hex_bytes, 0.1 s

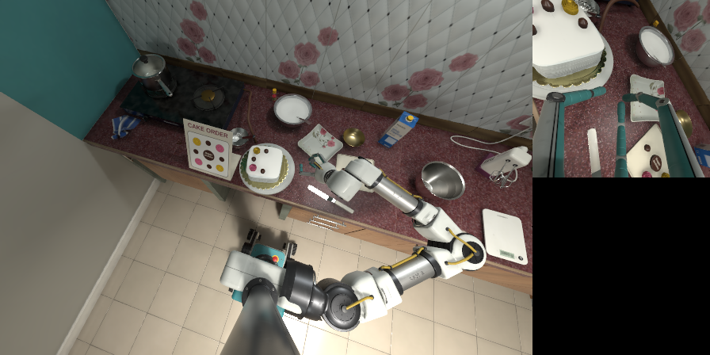R 194 800 384, -17 74 65, 93 -8 35, 26, tips 0 -40 199, 8 4 199, -8 4 200. Base. Camera 959, 0 93 36, 100 0 0

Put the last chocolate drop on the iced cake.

75A94A87977D7EE897DA9800800800800800800800800800800800800
